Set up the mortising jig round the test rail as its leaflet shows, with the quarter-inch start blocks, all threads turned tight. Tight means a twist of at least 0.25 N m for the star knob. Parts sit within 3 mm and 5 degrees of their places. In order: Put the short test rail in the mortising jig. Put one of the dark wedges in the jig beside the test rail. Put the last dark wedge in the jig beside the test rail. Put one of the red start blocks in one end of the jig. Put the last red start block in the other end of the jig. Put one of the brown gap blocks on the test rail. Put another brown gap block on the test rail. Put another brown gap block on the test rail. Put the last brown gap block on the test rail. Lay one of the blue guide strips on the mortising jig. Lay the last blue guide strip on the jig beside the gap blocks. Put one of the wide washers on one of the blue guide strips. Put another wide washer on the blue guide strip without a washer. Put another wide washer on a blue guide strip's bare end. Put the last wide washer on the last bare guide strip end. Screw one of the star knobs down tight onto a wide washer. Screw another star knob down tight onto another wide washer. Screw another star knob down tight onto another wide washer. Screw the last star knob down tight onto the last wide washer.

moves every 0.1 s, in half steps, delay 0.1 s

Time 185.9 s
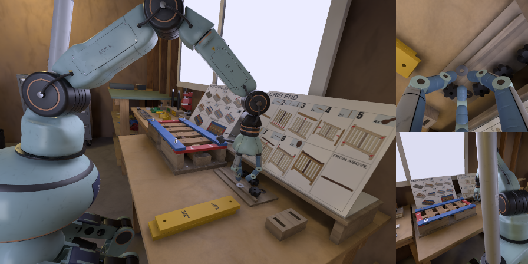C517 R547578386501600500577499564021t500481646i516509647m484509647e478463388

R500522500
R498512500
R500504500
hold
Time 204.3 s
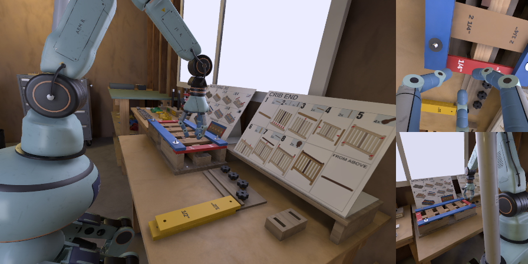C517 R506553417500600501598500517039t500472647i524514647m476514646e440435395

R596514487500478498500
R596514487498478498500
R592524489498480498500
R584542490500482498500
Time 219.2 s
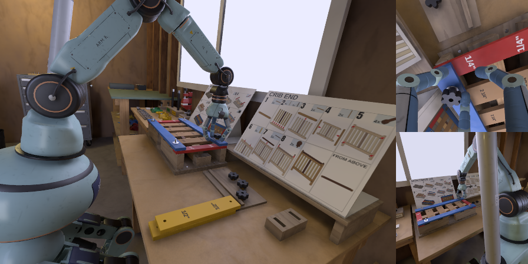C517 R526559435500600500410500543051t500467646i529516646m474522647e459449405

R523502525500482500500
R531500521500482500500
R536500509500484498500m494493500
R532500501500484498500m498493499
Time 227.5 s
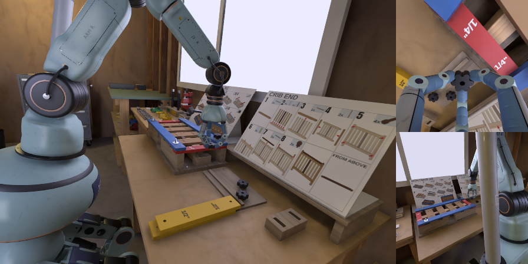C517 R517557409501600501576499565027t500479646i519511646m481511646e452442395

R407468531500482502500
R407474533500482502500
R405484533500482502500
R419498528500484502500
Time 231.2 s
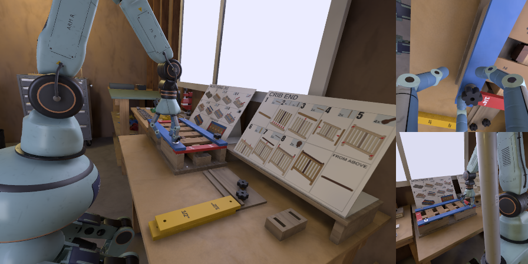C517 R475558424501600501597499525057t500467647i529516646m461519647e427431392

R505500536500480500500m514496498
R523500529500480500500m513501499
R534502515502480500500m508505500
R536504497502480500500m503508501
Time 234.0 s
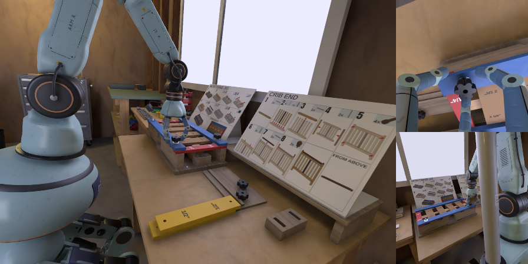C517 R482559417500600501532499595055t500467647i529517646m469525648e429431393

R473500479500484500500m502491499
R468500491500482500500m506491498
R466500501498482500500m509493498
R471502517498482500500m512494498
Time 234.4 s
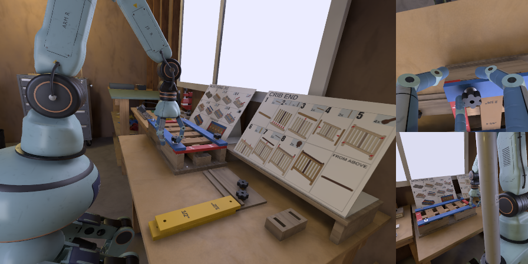C517 R476559413501600501519499598057t500467647i529517646m459516648e424430390

R483502530500480502500m511498499
R501502534500480502500m509504500
R519502533500480500500m505508501
R529502525500480500500m500512502
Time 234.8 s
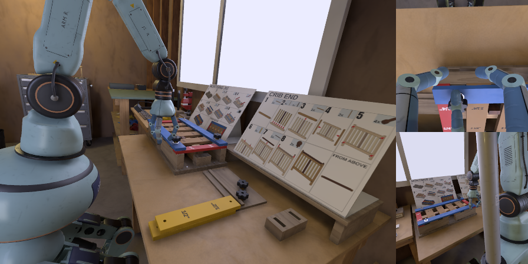C517 R472559417500600500506500600045t500467647i529517646m474503644e423430390

R536504515500482502500m493513504
R538504503500482502500m488515505
R540504493500480500500m482512506
R537504481500482500500m481507505
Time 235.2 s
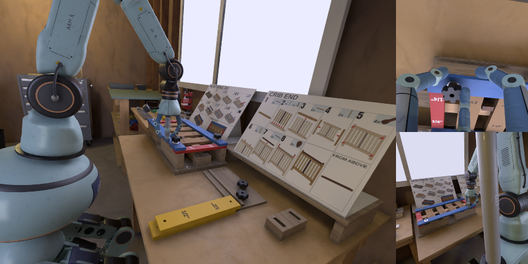C517 R478559420500600500492500600043t500467647i529517646m485518643e428431393

R527502473500482500500m485502503
R513500466500482500500m490498501
R501500466500482500500m496495500
R491500468500482500500m501495500
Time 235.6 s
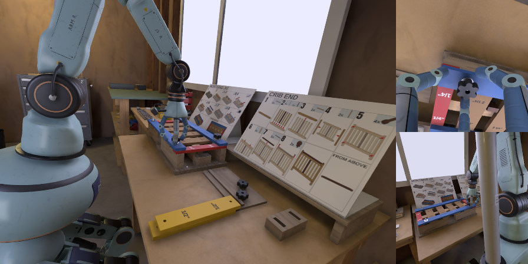C517 R484559414500600500477500597057t500467647i529517646m464526648e430432393

R483500471500484500500m504494499
R475500479498482500500m508492499
R466502489498482500500m513493498
R466502507500482500500m514495498
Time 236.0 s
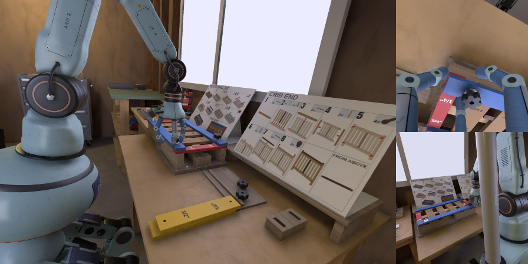C517 R481559408500600500464500593058t500467647i529517646m458518648e427431391

R471500523500480500500m516499498
R485500534498480500500m516507499
R503502536498480502500m508512501
R519504533500480502500m500512502
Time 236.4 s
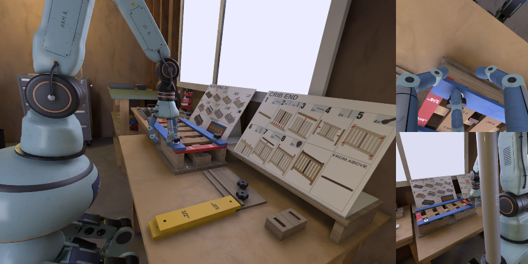C517 R476559413501600500451500587042t500467647i529517646m479505643e425430391

R527504527500480502500m494514504
R532504517500480500500m488512505
R538504509500482500500m485511505
R538502495500482500500m486506503
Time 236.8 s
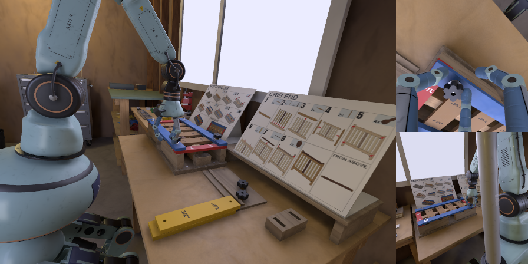C517 R480559417500600500440500580045t500467647i529517646m483520644e429431393

R534502485500482500500m488501502
R527500475500482498500m491497502
R517500470500482498500m496493501
R507502466500484500500m501490500
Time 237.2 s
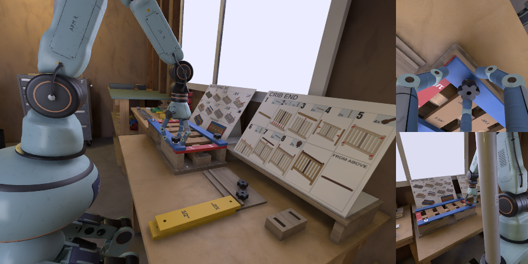C517 R487559414500600500429500570058t500467647i529517646m467530648e433433393

R497502464498482500500m506489499
R481502469498482500500m510486498
R469500479498482500500m515489497
R466500497500482500500m514493497
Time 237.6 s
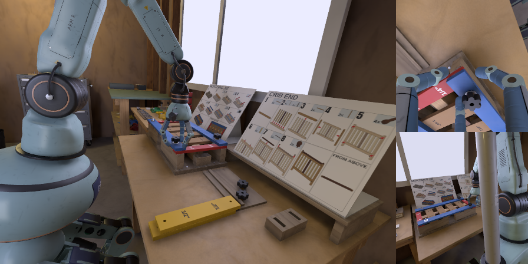C517 R487560407501600500420500560057t500467647i529517646m460516648e431432392

R466502511500482502500m514501498
R478502511498488502500m508506500
R488502506m504510502
Rm500512503
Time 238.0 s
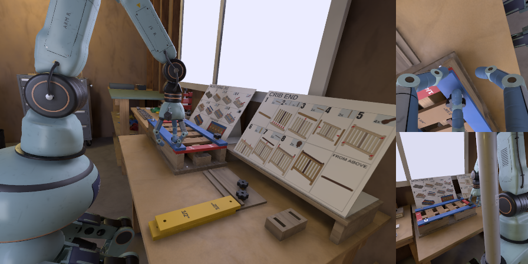C517 R482559407501600500414500551044t500467647i529517646m476504643e427431391

Rm496512503
R498504506500498500500m493511503
R499502518500492500500m491508503
R501500530500484500500m491505502
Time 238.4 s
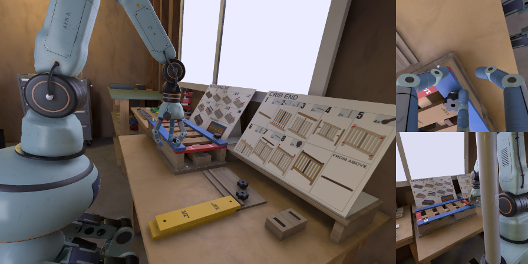C517 R481560408500600500414500550046t500467647i529517646m478517645e427431391

R507502534500482500500m492504502
R515502532500482500500m492503502
R525500527500482500500m493500501
R529500519500482500500m495495500
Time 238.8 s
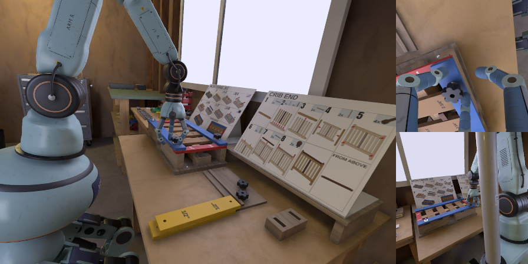C517 R483560414500600500408500539052t500467647i529517646m472524647e430432393

R534500507500484500500m500496499
R530500501500484500500m502494499
R502502510m504493499
R473500525m504493499
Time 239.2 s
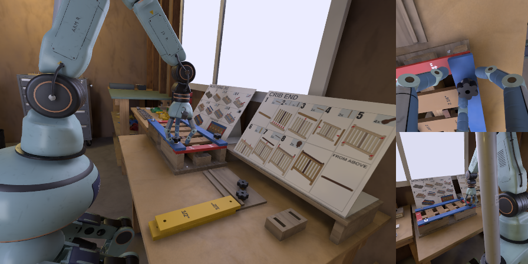C517 R489560417500600500403500526053t500467647i529517646m468521647e435433395

R473500519m503496499
Rm501500500
hold
R500500500t500506500i495497500m505498500
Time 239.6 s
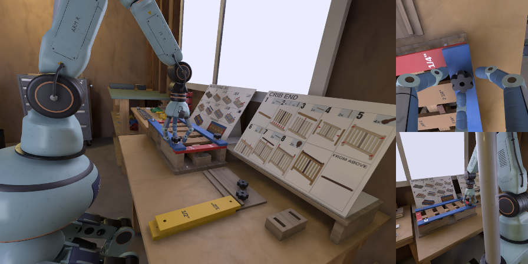C517 R485560420500600500403500525049t500467647i529517646m472515646e433433395

Rt500512500i490494500m511495500
Rt500512500i490494500m511494500
R500500500500498500500t500512500i490494500m511494500
Rt500503498i496498498m503498498
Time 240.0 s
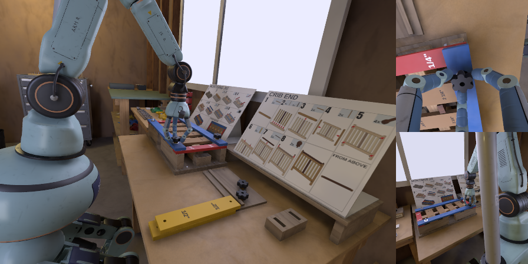C517 R485560420500600500403500525035t500475647i523513647m478513647e433433395

R500502500500500500500t500507496i490494495m510494495
Rt500512493i484490491m516491490
R500500500t500514494i483490491m517490491
R500498500500508500500
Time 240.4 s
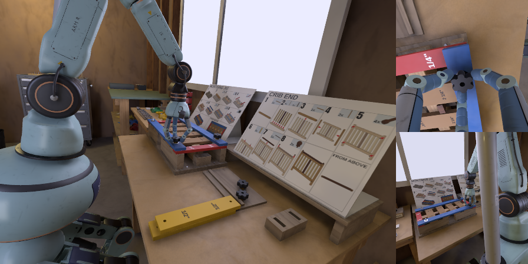C517 R485560420500600500403500525033t500476647i521513647m479512647e433433395

R500498500500546500500i484490492m517491492
R500498500500586500500
R500498500500602500500i483492492m515490492
R500500500500608500500t500511496i485494494m512491494
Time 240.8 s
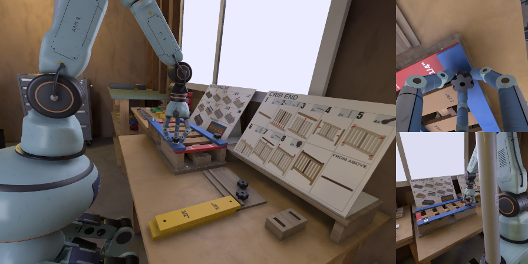C517 R486560420500600500417500555032t500476646i522511647m480513646e433433395

R500498500500608500500t500508497i486497495m508492496
R500498500500608500500t500507497i487499495m508488495
R500498500500608500500i489500496m505491496
R500498500500608500500t500508496i487499495m507490495
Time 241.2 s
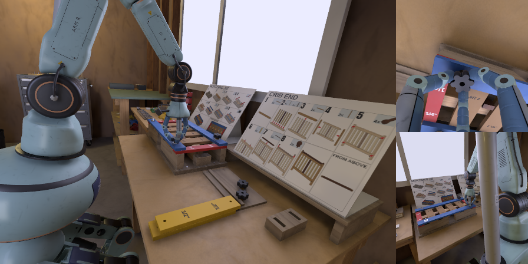C517 R486560420500600500484500599027t500478646i520509646m483512645e433433395

R498500500500610500500t500510496i485498494m508489495
R498498500500602500500t500511495i483498493m509488494
R498498502500562500500i483499493m508487494
R498498502500524500500i482500493m506485494
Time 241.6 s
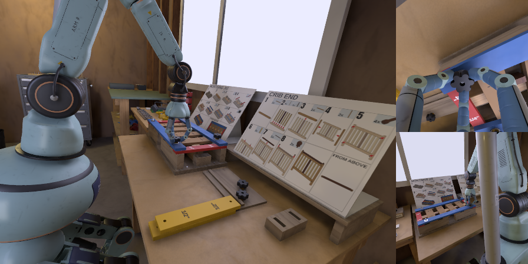C517 R486560420500600500558499581027t500478646i521507646m485513645e433433395

Ri481501493
hold
Rt500508497i487497495m506491496
Rt500503499i495500499m501496499
Rt500499500i501501500m499500500
Rt500497500i502502500m497501500
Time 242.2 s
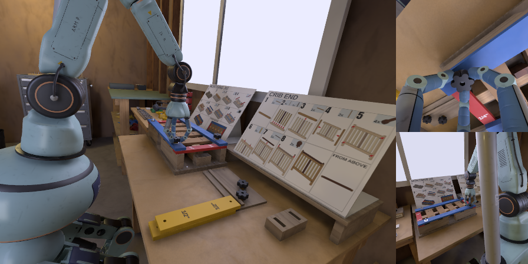C517 R486560420501600500565499576028t500477646i522507646m485514645e433433395

Rt500496500i503503500m496502500
R500500502500502500500m497501500
hold
hold
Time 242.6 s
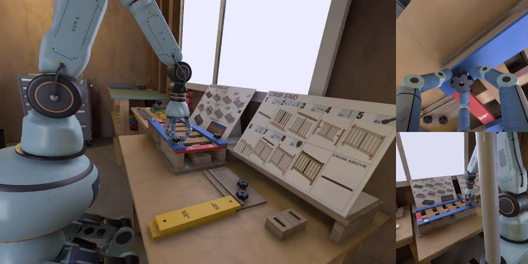C517 R485560420501600500566499575036t500473646i525509646m481516645e433433395

R500496500t500501500i499501500m498499500
R504474496t500501500i499503500m497498501
R514452492500502500500t500499500m496498501
R547460475500506500500t500499500i499502500
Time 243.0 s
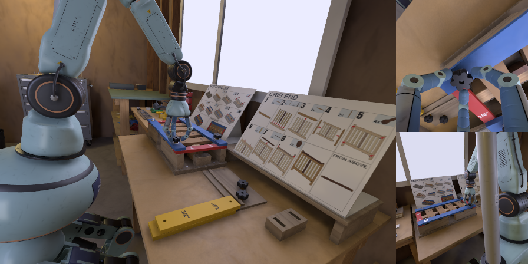C517 R486557420500600500567499575037t500473646i525511646m479515646e431432394

R579480460500510500500i500502500
R593500453500512502500
R595512451500514500500
R593528453498514498500
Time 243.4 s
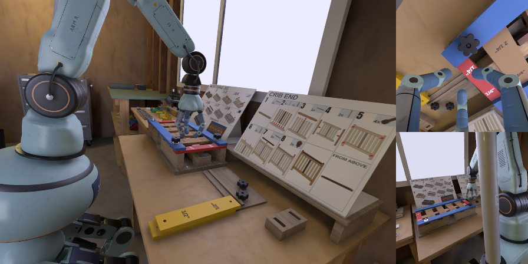C517 R500552412500600501571500570039t500472646i524513646m477514646e436434393

R591540455498512498500m499500500
R587546457500512498500
R585550456500512498500
R585552456498512498500
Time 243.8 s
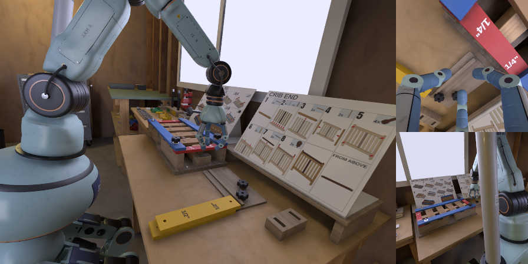C517 R523561401500600501579500561040t500472646i525514646m476514646e458445393

R583550458498510498500
R583550458500512498500
R579548458500512498500
R563546468498508498500
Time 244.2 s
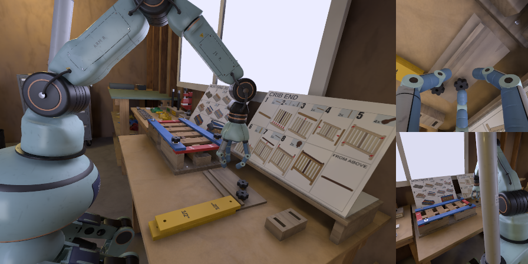C517 R539571392499600501583500555040t500472646i525514646m476514646e471456390

R541540481498504498500
R518522493500502498500
R506506498
hold
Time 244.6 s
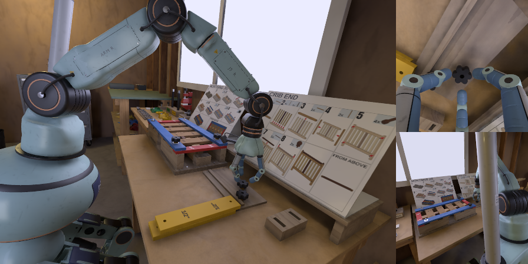C517 R549578387500600500586500551040t500472646i525514646m476514646e479465388

hold
R500512500
R500524500500502498500
R500526500
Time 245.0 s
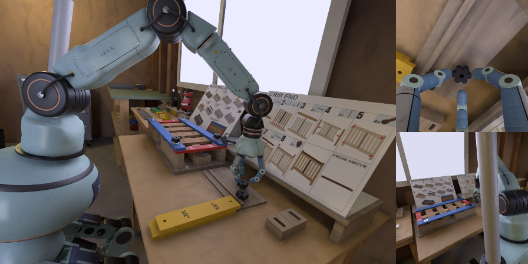C517 R549579387500600500586500551040t500472646i525514646m476514646e479465388

R500518500500500500500
R500510500
hold
hold
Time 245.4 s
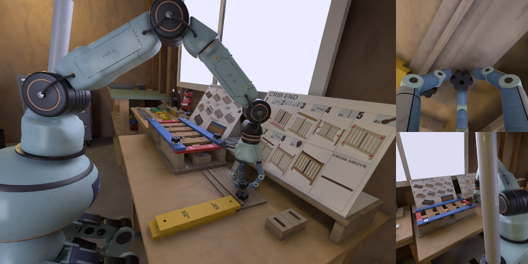C517 R549584387500600500586499551040t500472646i525514646m476514646e481467388

Rt500511500i491495500m510494500
hold
Rt500507500i491495500m509495500
Rt500500498i499500498m502499497
